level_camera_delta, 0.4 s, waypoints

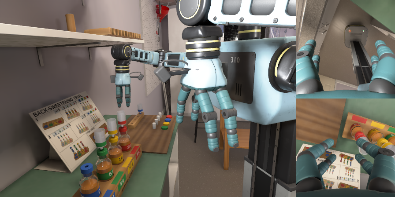R -121 222 828, -4 100 -1, 4 0 -100, 43, tips 19 -30 131, 19 29 131, -19 29 131, -19 -29 130. L 97 154 352, 0 100 0, -26 0 96, 112, tips 19 66 131, 19 -66 131, -19 -66 131, -19 66 131. Base. Camera 485, -2 25 97, 100 6 0

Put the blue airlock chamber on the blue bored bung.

R520544667501515511504t500499501i500503501m500503501r500497501 L500500500500500500500 B500500500
